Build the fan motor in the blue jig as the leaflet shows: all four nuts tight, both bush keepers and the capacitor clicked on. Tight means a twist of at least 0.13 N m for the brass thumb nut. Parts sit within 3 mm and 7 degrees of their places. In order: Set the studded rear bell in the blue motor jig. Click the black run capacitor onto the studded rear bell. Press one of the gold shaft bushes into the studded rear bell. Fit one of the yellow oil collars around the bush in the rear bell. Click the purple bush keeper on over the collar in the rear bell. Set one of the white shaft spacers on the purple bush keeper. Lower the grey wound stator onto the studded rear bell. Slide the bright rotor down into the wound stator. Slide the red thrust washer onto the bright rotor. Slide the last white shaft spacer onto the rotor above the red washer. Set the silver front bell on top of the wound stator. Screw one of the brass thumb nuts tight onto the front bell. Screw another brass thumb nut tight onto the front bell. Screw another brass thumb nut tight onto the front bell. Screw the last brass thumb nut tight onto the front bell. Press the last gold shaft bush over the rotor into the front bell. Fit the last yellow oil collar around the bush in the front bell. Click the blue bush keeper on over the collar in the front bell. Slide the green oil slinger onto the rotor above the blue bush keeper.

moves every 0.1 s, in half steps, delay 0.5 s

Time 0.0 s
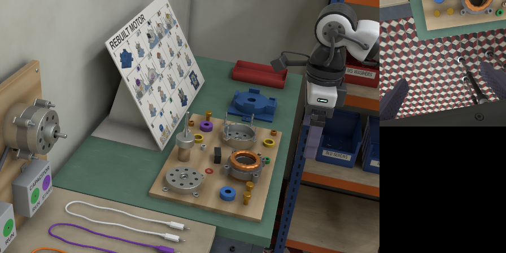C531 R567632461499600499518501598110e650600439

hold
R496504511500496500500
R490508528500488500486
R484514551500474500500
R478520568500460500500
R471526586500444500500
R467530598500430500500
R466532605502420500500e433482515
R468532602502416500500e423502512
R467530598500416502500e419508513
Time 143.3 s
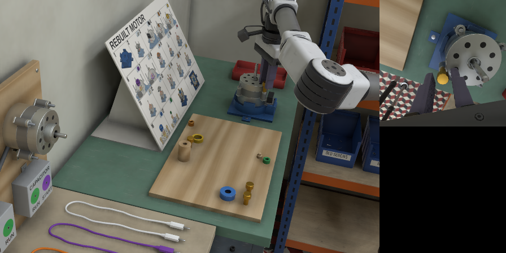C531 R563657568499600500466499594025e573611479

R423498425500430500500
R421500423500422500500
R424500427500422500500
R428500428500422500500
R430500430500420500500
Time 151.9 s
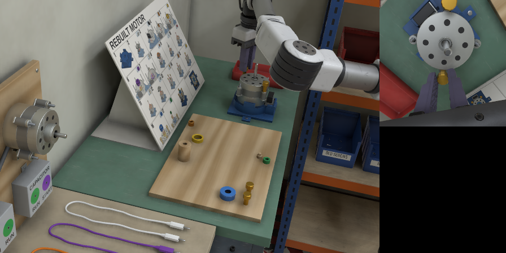C531 R551656589500600499428499431017e563611501

R499502504502606500500
R499502504502622500500
R499502504502626500500e500502500
R501502506502628500500e502488500
R501502504502628500500
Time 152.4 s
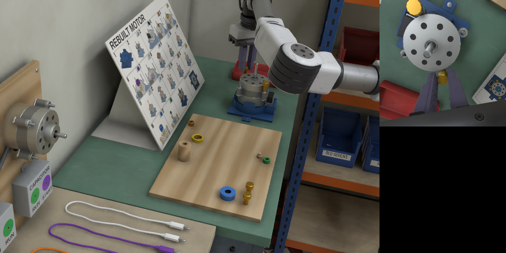C531 R551656589499600499407499464017e563613502

R501502504500626500500
R501502504500626498500e500498502
R503502504500628498500e502488502
R503502504500628500500
R502502502500626500500
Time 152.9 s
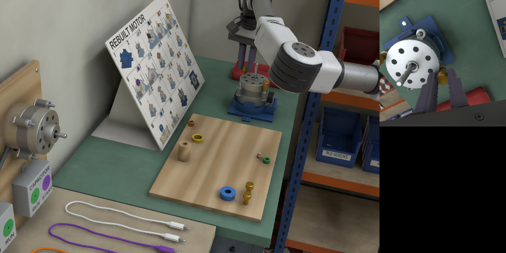C531 R551656589499600500421499561017e563612501

R502502502500626498500e500498500
R502502502500626498500
R502502500500610498510
R500502500500528500507
R500502500500438500500e504484497
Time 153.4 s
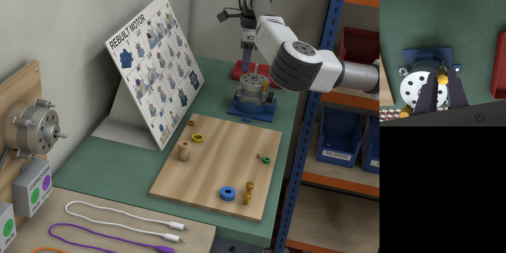C531 R551656589499600500520500598017e563612501

R500502500500386500500
R500502500500376500500
R500500498500376500500
R500498498500376500500
R500498498500376500500
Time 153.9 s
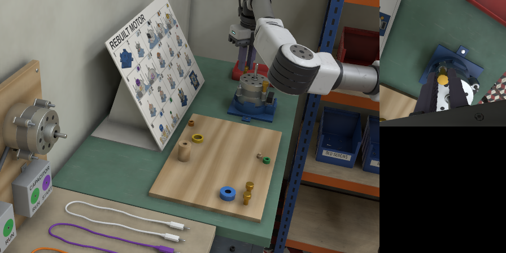C531 R551656590499600500587500549017e563613502

R500500500500376500500
R500500500500376500500
R498500500500376500500
R500500500502376500500e508478499
R500500500500376500500e503494495
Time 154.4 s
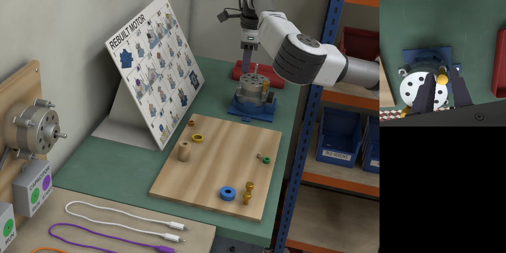C531 R551656589499600500501500600024e565606501

R500500500500376500500
R500500502500376500500e498504500
R500500500500376502500e498504500
R500502500500378500500e500500500
R500500500500378500500e500502500
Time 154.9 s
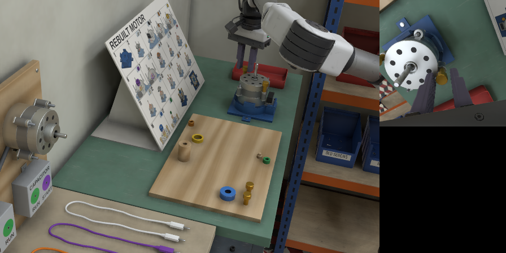C531 R551656590500600500411500546024e567599501

R500500500500376500500
R500500500500376500500e498508498
R500500500500376500500e498504500
R500502500500376500500e498504500
R500502500500376500500e500500500
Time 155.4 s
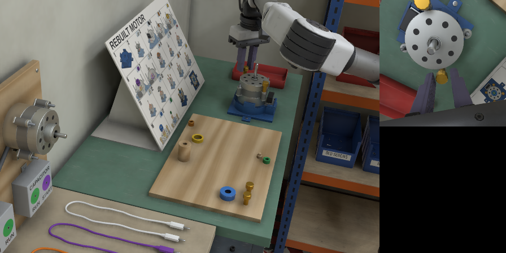C531 R551657590500600500419500442024e567598501

R500500500500376500500
R500500500500376500500e498504502
R500498500500376500500e498504500
R500500500500386500489
R500500500500426500500
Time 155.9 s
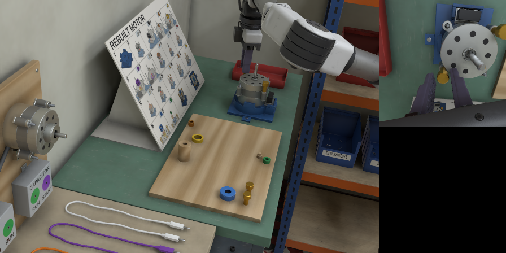C531 R551657590500600500515500401024e567599501

R500500500500470500500
R498500500500494500500
hold
R498500500500500500495
hold
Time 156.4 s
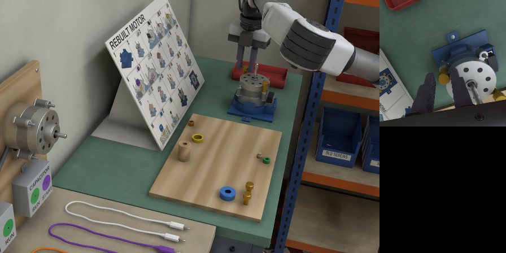C531 R551657590499600500594501467024e567598501

hold
R498500500500550500500
R498500500500600500500
R498500500500624500500
R498500502500624500500e488540500
R498500502500624500500
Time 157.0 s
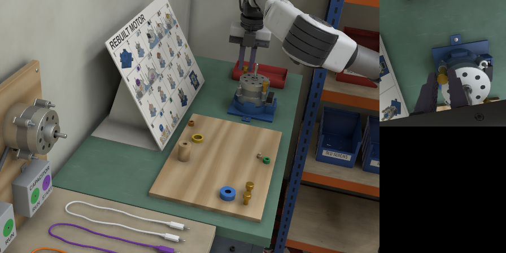C531 R552657589500600500598500480017e568596501

R498502502500624500500
R498502502502626500500
R498502502502626500500
R498502502500624500500
R498502502500618500500
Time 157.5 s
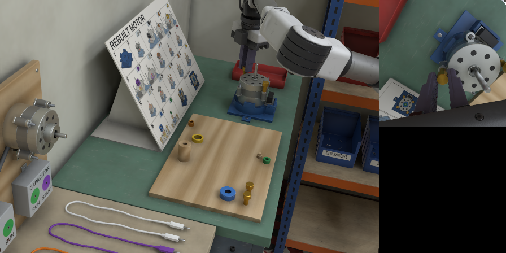C531 R551657589499600500548500412017e566602501

R498502502500592500500
R498502502500564500500
R498502502502546500500
R498502502502542500500
R498502502500542500500e496516503
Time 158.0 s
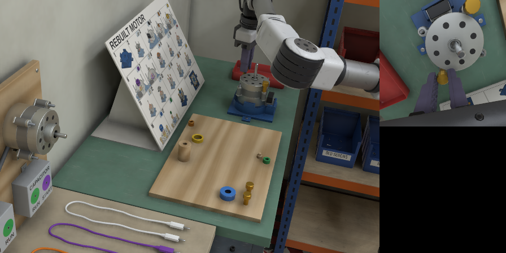C531 R551657589499600500444499417017e564610501

R498502502500548500500e498506502
R498502502500574500500e503486495
R498502502502602500500
R498502502502620500500
R498502502500624500500e498510500
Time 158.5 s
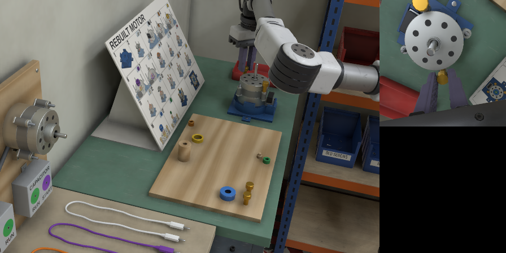C531 R551657589499600500410499457017e563613501

R498502502500624500500e502488500
R498502502500624500500
R498502502500626500500
R498502502500620500500e499504504
R498500502500592500500e504484497
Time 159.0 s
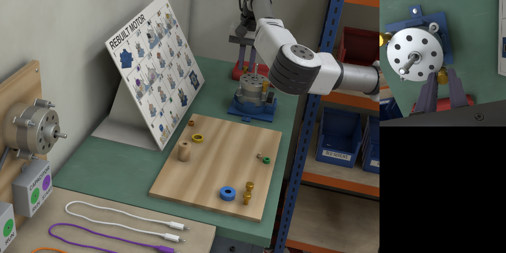C531 R551657589499600500406499534017e563613501

R498500502500562500500
R498500502500546500500
R498500502500542500500
R498500502500542500500
R498500502500546500500
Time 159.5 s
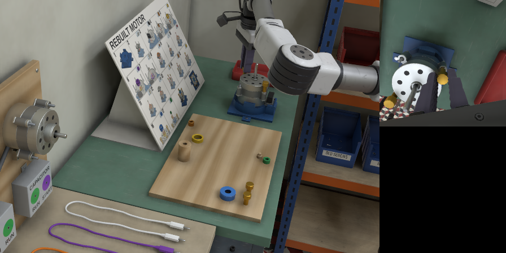C531 R551657589499600500485500599017e563613501

R498500502500574500500
R498502502500604500500
R498502502500620500500
R498502502502608500510
R498500502502528500507e502494498
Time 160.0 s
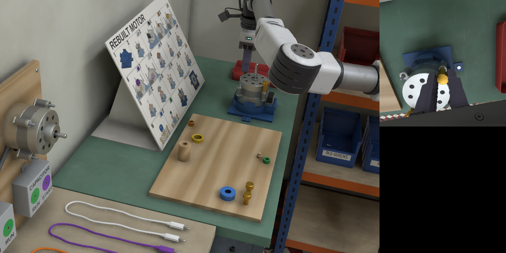C531 R551657589499600500525500597017e563613501

R498500502500438500500e509452494
R498500502500386500500
R498500500500376500500
R500502498500376500500
R500500498500376500500
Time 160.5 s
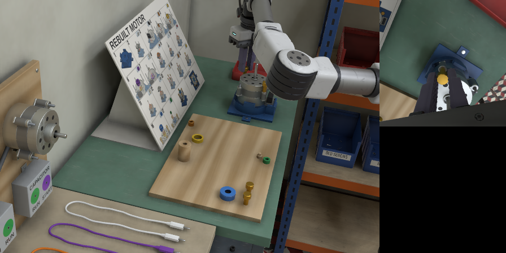C531 R551657589500600500589500546017e562617502

R500500500500376500500
R500500500500376500500e506480499
R500500500500376500500
R500500500500376500500
R500498500500376500500
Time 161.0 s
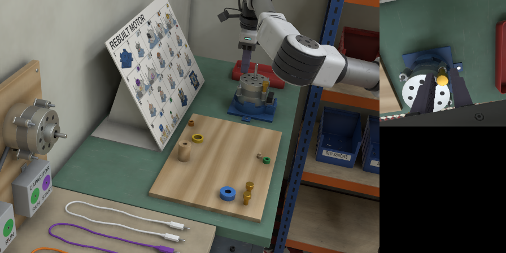C531 R551657590500600500511500599024e564608501

R500498500500376500500e508476501
R500500500500376500500e504490499
R500500500500376500500e496510501
R500500500500376500500
R500500500500378502500e500502500
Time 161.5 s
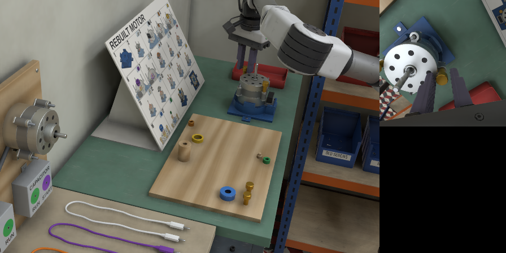C531 R551657590500600500416500555024e566601501

R500500500500378502500e500504498
R500500500500376500500
R500500500500376500500e498502500
R500500500500376500500
R500502500500376500500e496512501
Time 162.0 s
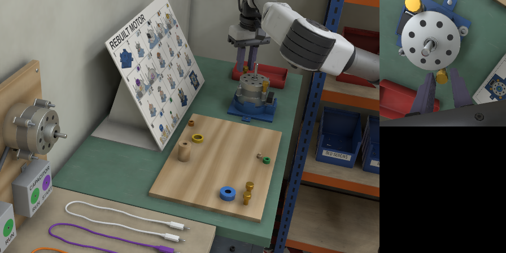C531 R551657590500600500413500450024e567598501

R500500500500376500500e498506500
R500500500500376500500e500498502
R500500500500376500500e500500500
R500500500500376500500e502496500
R500500500500386500489
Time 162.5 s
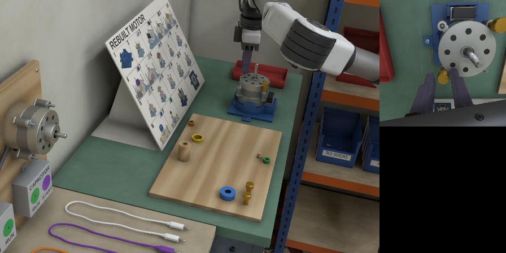C531 R551657590499600500505500400024e567598501

R500498500500426500500
R500498500500470500500
R498500500
hold
R498500500500500500495
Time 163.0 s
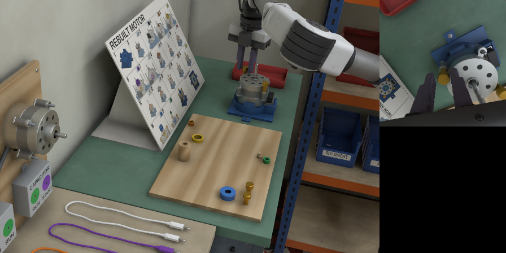C531 R551657590499600500591501459024e567599501

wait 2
R498500500500550500500
R498500500500600500500
R498500500500624500500e486542498
R498500500500624500500
R498500502502624500500
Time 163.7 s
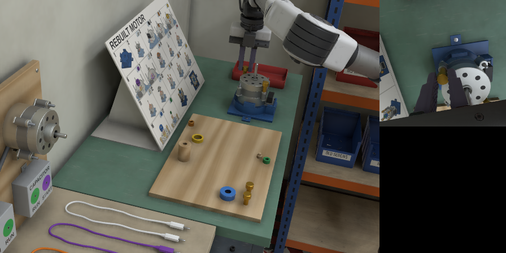C531 R552657590500600500598500481017e568596501

R498500502502626500500
R498500502500626500500
R498500502500626500500
R498500502502624500500
R498500502502624500500
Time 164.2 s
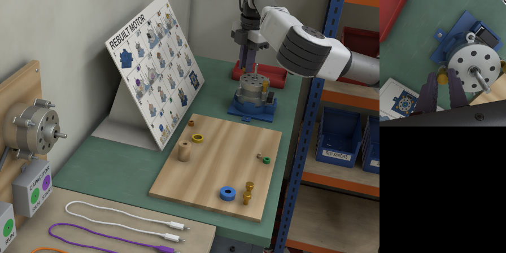C531 R552657589499600500548500412017e566602501

R498500502502626500500
R498500502502622500500e494530501
R498500502500594500500
R498500502500562500500e502492498
R498500502502546500500e506476497
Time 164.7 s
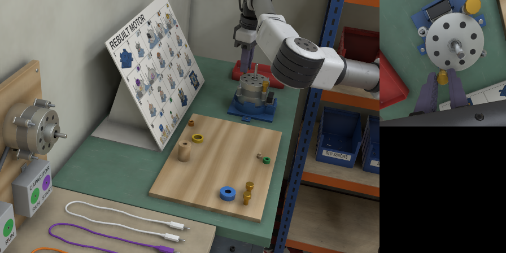C531 R551657589500600500444500417017e564609501

R498500502502542500500
R498500502500542500500
R498500502500548500500
R498500502502574500500
R498500502502604500500
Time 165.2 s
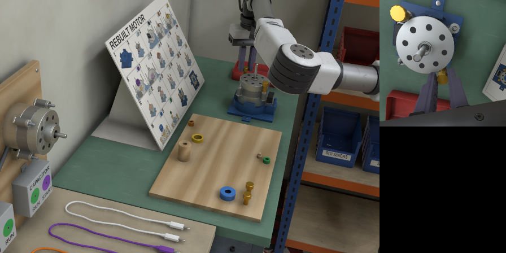C531 R551657589500600500401500484017e563613502

R498500502502620500500e502494498
R498500502500624500500
R498500502500626500500
R498500502500626500500
R498500502502624500500e502490500
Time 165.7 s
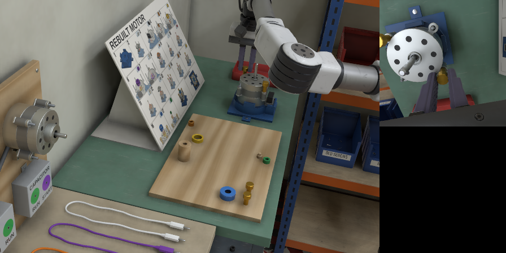C531 R551657589500600500406500534017e563613501

R498500502502620500500
R498500502500592500500e500494502
R498500502500562500500
R500500502500546500500
R498500502500542500500
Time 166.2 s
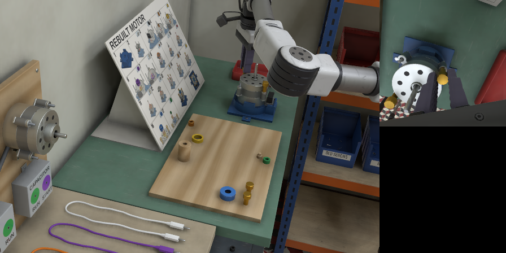C531 R551657589500600500487500599017e563615502

R498500502500542500500
R498500502502546500500
R498500502502574500500
R500500502502588502510
R498500502500522502507
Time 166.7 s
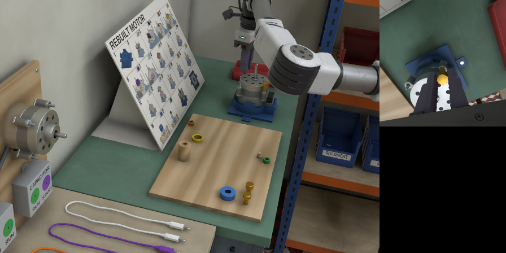C531 R551657589500600500552500586017e563614502

R498500502500436500500
R498500502500388500500
R500500500500378500500
R500500498500376502500
R500500500500376502500
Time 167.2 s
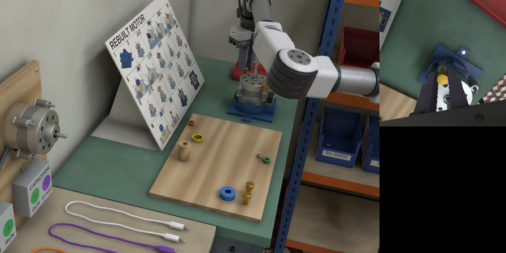C531 R551657589499600500589500546017e562616502

R500500500500376500500
R500500500500376500500
R500500500502376500500
R500500500500376500500
R500500498500376500500
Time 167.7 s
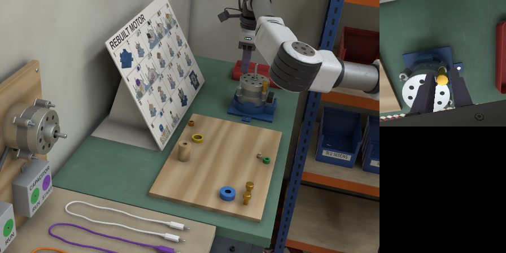C531 R551657590499600500511500599024e563612501

R500500500500376500500
R500500498500376500500
R500498500500376500500
R500500500500376500500e502498498
R500500500500378502500e498506498
